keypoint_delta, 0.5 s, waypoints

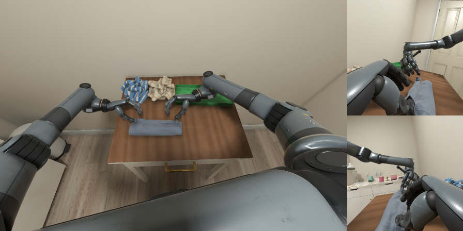R -4 569 385, -49 55 -68, -87 -37 33, 30, tips 17 24 124, 26 69 125, 6 70 124, -15 70 121. L -187 574 377, 70 54 -46, -69 36 -62, 29, tips 16 -24 123, 26 -70 125, 6 -70 124, -15 -70 121. Base. Head -13 56. Camera 1437, 0 83 55, 100 0 0

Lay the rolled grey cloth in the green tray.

R509472495538541510467536566t500477500i502523500m500522500r498522500 L498473498484531525481542534t500500500i500500500m500500500r500500500 B500500500
